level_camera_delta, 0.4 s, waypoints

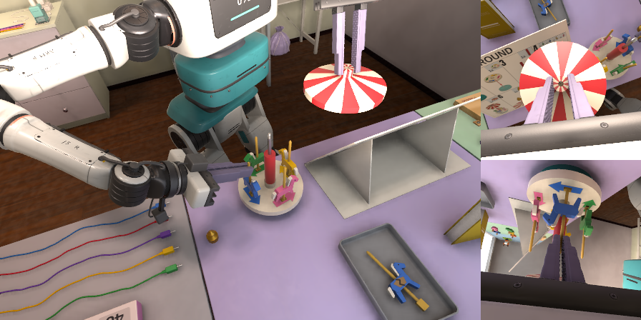R -33 477 392, 72 50 47, -55 0 84, 5. L 202 320 531, 4 91 -41, -99 0 -11, 25. Base. Camera 629, -7 75 66, 100 9 0

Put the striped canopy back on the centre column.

R500502500500500500518 L500500500500500500475 B500500500
